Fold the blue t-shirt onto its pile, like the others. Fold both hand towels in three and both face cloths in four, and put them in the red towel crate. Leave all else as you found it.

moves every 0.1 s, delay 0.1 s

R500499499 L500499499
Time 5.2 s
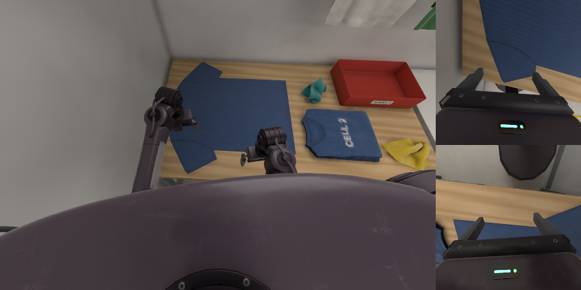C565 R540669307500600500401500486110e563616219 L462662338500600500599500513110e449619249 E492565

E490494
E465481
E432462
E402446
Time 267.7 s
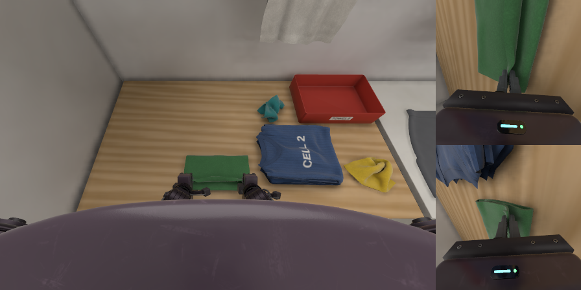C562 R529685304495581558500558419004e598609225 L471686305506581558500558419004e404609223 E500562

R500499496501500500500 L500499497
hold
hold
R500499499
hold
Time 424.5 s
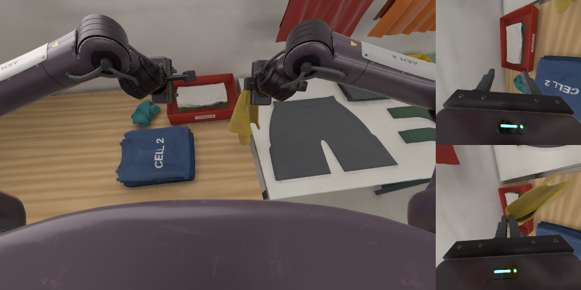C562 R528602359493571570500571429006e605551293 L466599359507571570500570429060e390554289 E500562

hold
hold
hold
hold
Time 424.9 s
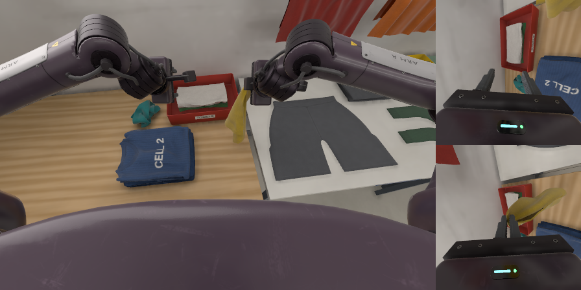C562 R528602359493571570500571429006e605551293 L466599359507571570500570429060e390554289 E500562

hold
hold
hold
hold
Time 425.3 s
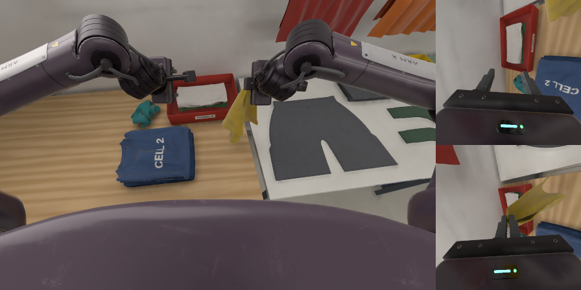C562 R528602359493571570500571429006e605551293 L466599359507571570500570429060e390554289 E500562

hold
hold
hold
hold
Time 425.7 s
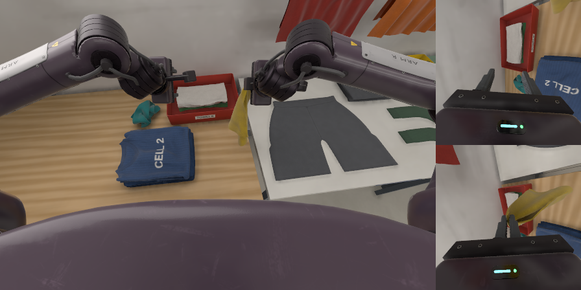C562 R528602359493571570500571429006e605551293 L466599359507571570500570429060e390554289 E500562

hold
hold
hold
hold
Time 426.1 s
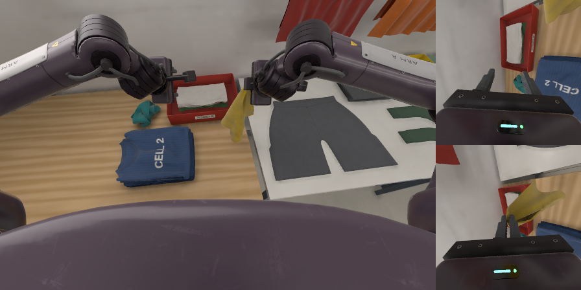C562 R528602359493571570500571429006e605551293 L466599359507571570500570429060e390554289 E500562

hold
hold
hold
hold
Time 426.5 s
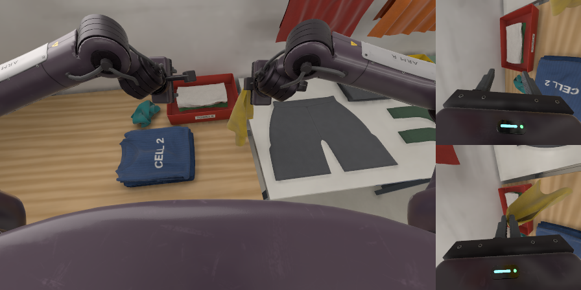C562 R528602359493571570500571429006e605551293 L466599359507571570500570429060e390554289 E500562

hold
hold
hold
hold
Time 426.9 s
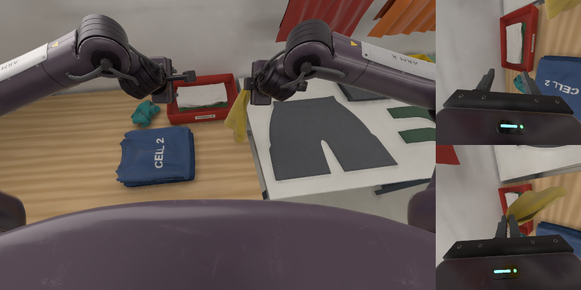C562 R528602359493571570500571429006e605551293 L466599359507571570500570429060e390554289 E500562

hold
hold
hold
hold
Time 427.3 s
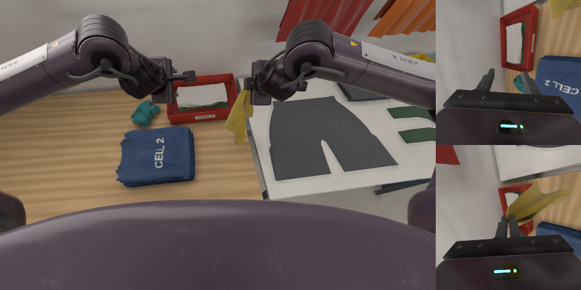C562 R528602359493571570500571429006e605551293 L466599359507571570500570429060e390554289 E500562

hold
L497504499498502496500
L494509499496504492500
L491510499495505490500
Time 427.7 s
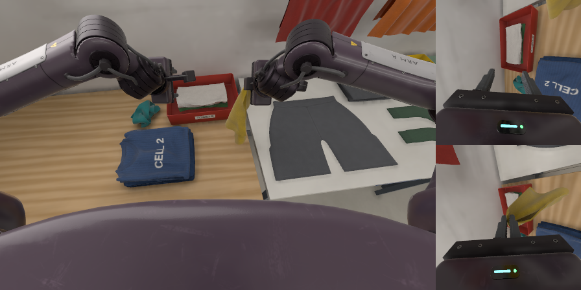C562 R528602359493571570500570429006e605551293 L465600359510572569500569428060e388555287 E500562

L491510500495506490500
L491511500494507489500
L491512500494507488500
L491513501494507487500
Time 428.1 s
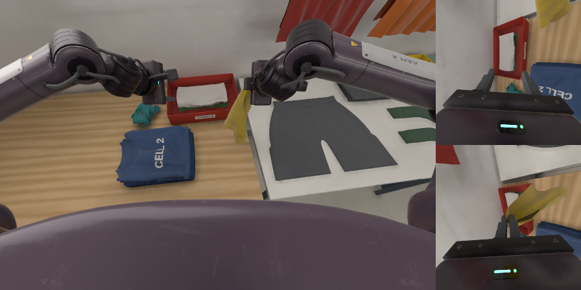C562 R528602359493571570500571429006e606551293 L462605359527575561504562422060e380557276 E500562

L491513500493507487500
L490513500493508487500
L490514500493508487500
L490514500493507487500
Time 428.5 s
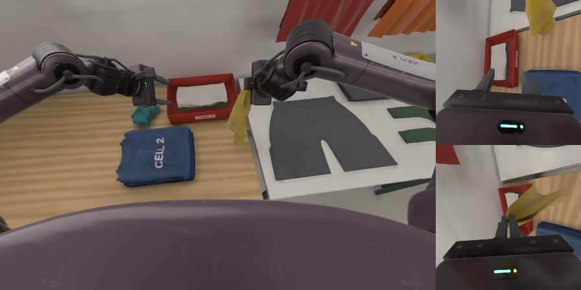C562 R528602359493571570500571429006e605551293 L457611360548573549506553415060e376558268 E500562

L491514500493507487500
L491514500494508487500
L491514500494508487500
L491513500493507487500
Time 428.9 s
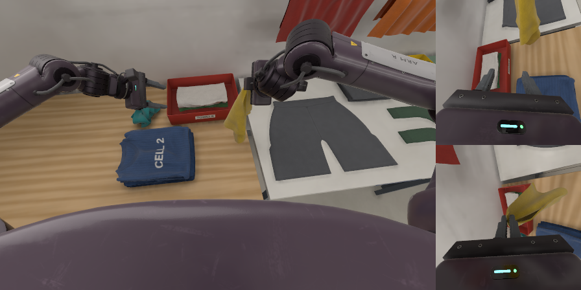C562 R528602359493571570500571429006e606551293 L452618361566566535506542410060e376560267 E500562

L492512500493506488500
L493511500494506489500
L493511500495506490500
L493510499495506490500
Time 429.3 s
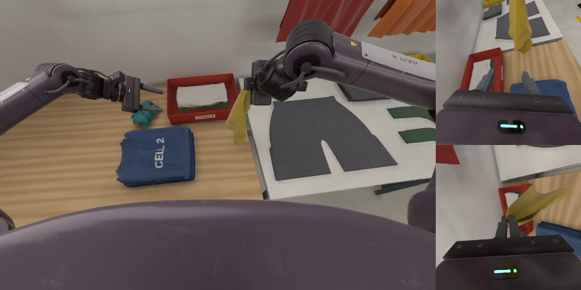C562 R528602359493571570500570429006e606551293 L448624361581555521503532405060e380564272 E500562

L494508500495505491500
hold
L500501498499501499500
L501499497
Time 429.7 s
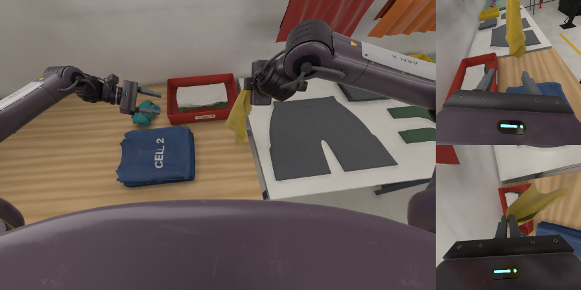C562 R528602359493571570500570429006e606551293 L445628362588546512500525403060e384566278 E500562

hold
hold
L501499499
hold
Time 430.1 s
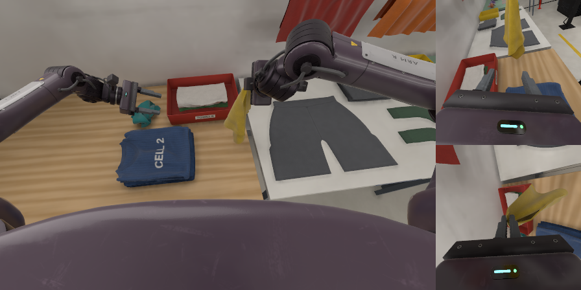C562 R528602359493571570500571429006e606551293 L445628362588546512500525403060e384566279 E500562

L502499499
hold
hold
hold
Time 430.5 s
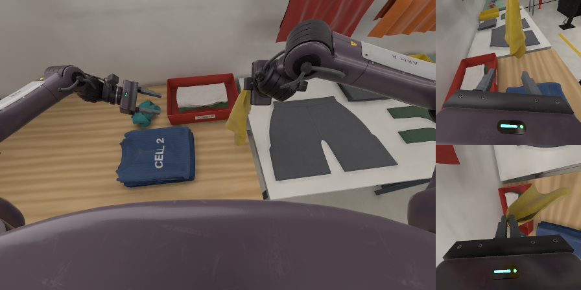C562 R528602359493571570500570429006e606551293 L445628362588546512500525403060e384566279 E500562

hold
hold
R499498500501500500500
R492495502504497501500
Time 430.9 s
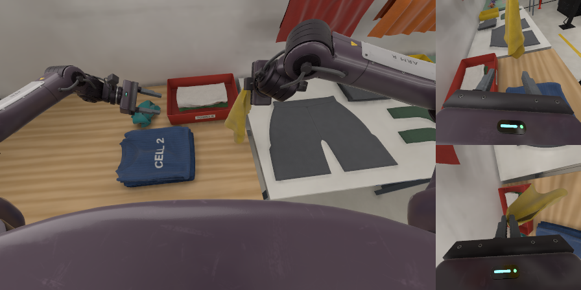C562 R528602359493571570500571429006e606551293 L445628362588546512500525403060e384566279 E500562

R483489505508494501500e498509500
R477481507511491502500e500512498
R474472509514490503500e503512496
R476465511517492503500e503515495
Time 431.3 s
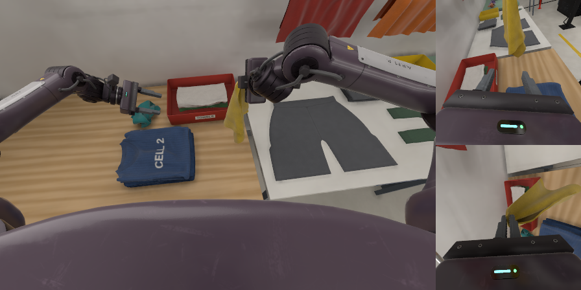C562 R521597362486563576505578437006e605554293 L445628362588546512500525403060e385566279 E500562

R483460511518495504500e505517492
R492460509517498505500e508517489
R501464507515501504500e509514489 L502499498
R505471504513502503500e508509489
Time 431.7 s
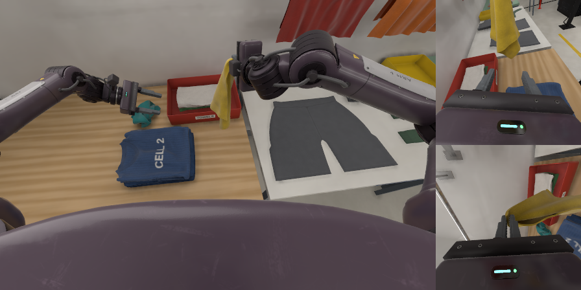C562 R513582367477541588505591459006e607561290 L445628362588546512500525403060e385566279 E500562

R506478502510503502500e507505493
R506484501507502502500e504503494
R504490500504501501500e503503496
Re501499500
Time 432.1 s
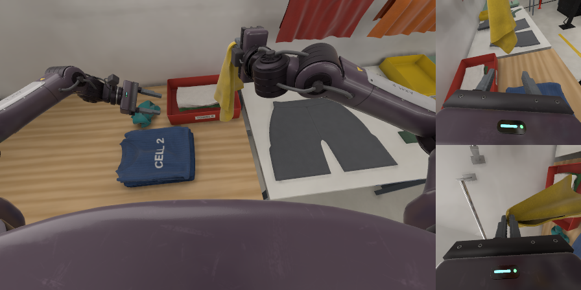C562 R515572369479527594501596473006e610564287 L445628362588546512500525403060e384566279 E500562

R501498499
hold
hold
hold
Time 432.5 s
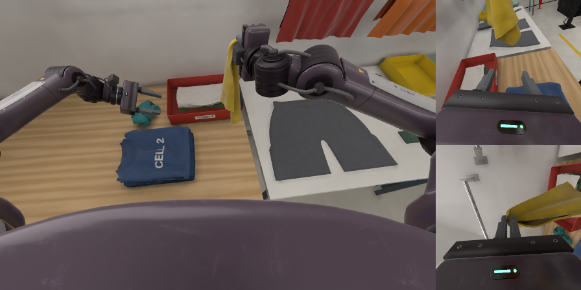C562 R516571370479526594501597474006e610564286 L446628362588546512500525403060e385566279 E500562

hold
hold
R502499497
hold
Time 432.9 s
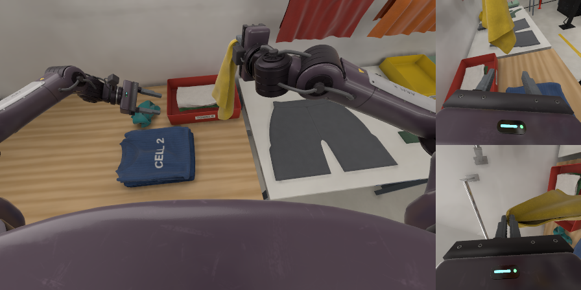C562 R515571370479526594500597474006e610564286 L446628362588546512500525403060e384566279 E500562

hold
hold
hold
hold
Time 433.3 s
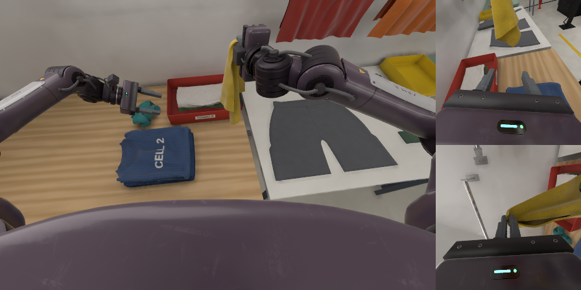C562 R516571369479526594500597474006e610564286 L445628362588546512500525403060e384566279 E500562

B500503500
B500508501
B500513502
B500519502
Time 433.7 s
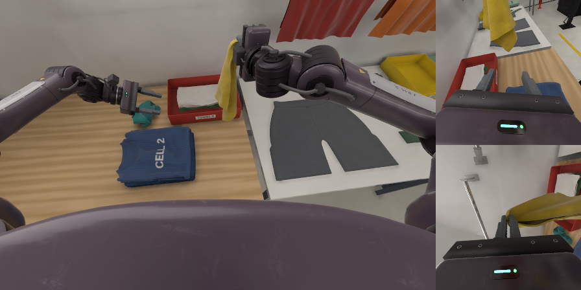C562 R515571369479526594500597474006e609564286 L445628362588546512500525403060e383566279 E500562

B499525503
B499530504
B499534505
B499538505
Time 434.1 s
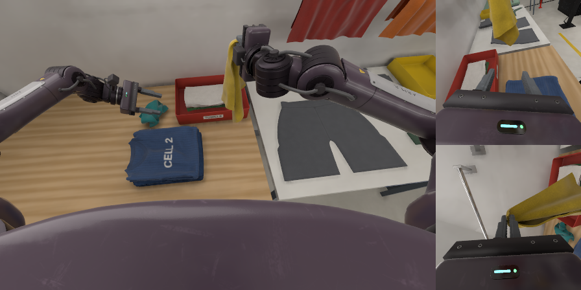C562 R516571369479526594500597474006e610564286 L445628362588546512500525403060e384566279 E500562

B499542505
B499546505
B499550506
B499553507
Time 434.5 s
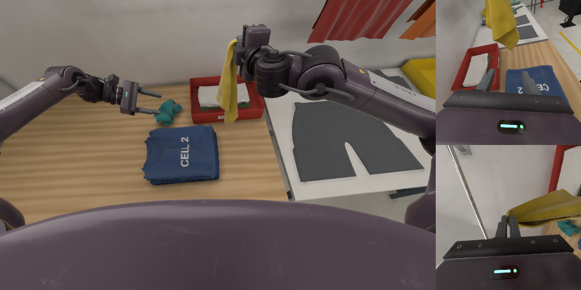C562 R516571369479526594500597474006e610564286 L445628362588546512500525403060e384566279 E500562

B499555508
B499558508
B499559507
B499560507
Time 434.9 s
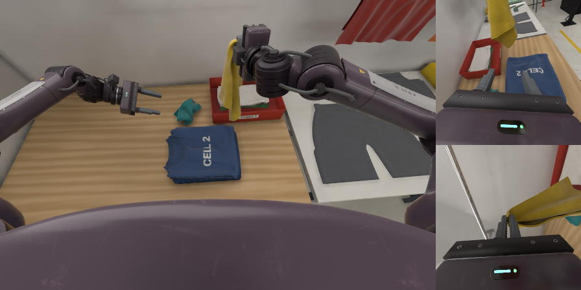C562 R516571369479526594500597474006e610564286 L445628362588546512500525403060e384566279 E500562

B498561508
B498562508
B499561508
B499560508
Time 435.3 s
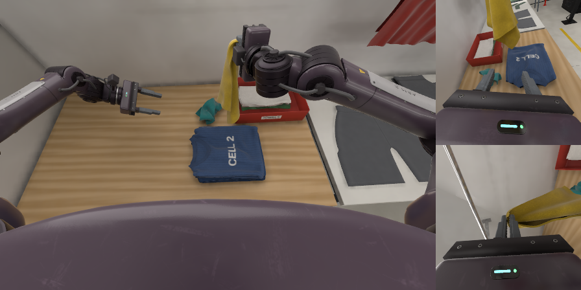C562 R516571369479526594500597474006e610564286 L445628362588546512500525403060e384566279 E500562

B499559507
B499557507
B499554507
B499551507
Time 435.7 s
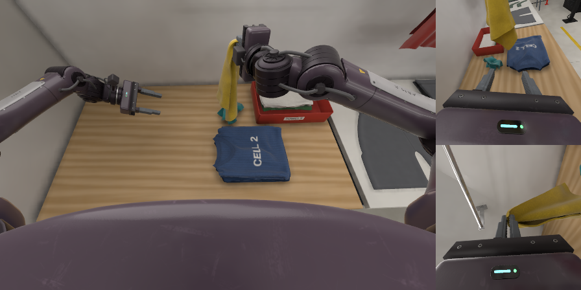C562 R516571369479526594501597474006e611564286 L446628362588546512500525403060e385566279 E500562

B499549506
B499545505
B499541505
B499537505
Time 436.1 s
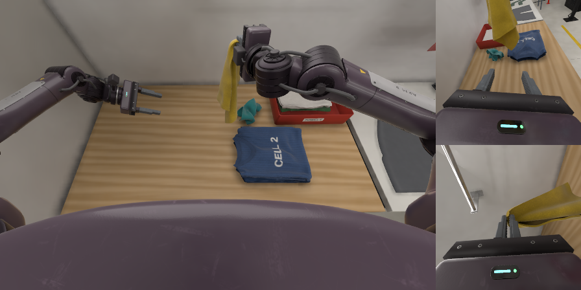C562 R516571369479526594501597474006e611564286 L446628362588546512500525403060e385566279 E500562

B499532504
B499527503
B500522503
B500517502
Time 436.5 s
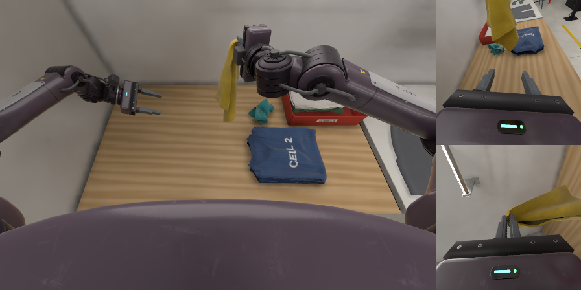C562 R516571369480526594501597474006e612564286 L446628362588546512500525403060e385566279 E500562

B500511502
R502499499 B500506501
hold
hold
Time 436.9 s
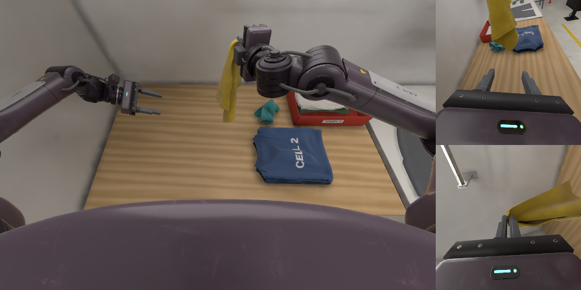C562 R516571369479526594501597474006e612564286 L446628362588546512500525403060e385566279 E500562

hold
hold
hold
hold
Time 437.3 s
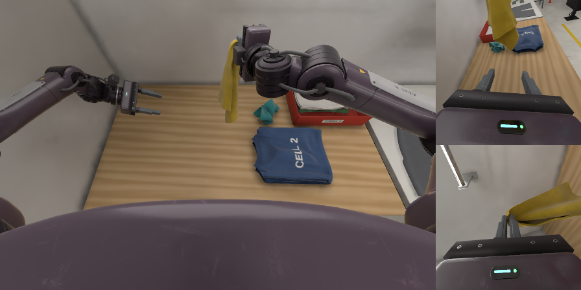C562 R516571369479526594500597474006e610564286 L445628362588546512500525403060e384566279 E500562

hold
E500490
E500470
E500453
